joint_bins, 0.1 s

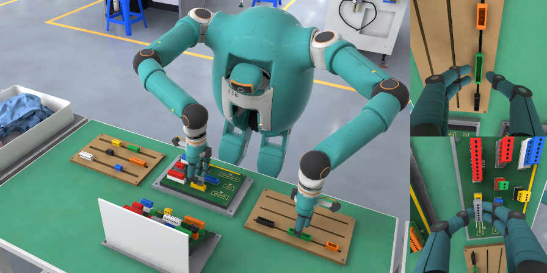R joints 94 29 -77 74 91 -85 -116, 502 -8 78, -7 0 -100, -100 0 7, 10, tips 0 -14 145, 12 13 146, -12 12 147. L joints 86 65 -86 79 -83 74 31, 531 331 52, -4 0 -100, 100 0 -4, 25, tips 0 22 145, 12 -21 146, -12 -21 147. Torso joints 467. Base. Camera 1302 399 880, -73 -35 -58, -44 90 2

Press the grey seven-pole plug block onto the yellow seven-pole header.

128 128 128 129 128 128 129 0 128 128 128 128 128 128 128 128 128 128 128 128 128 128 128 128 51 128 128 128 128 128 128 128 128 128 128 128 128 128
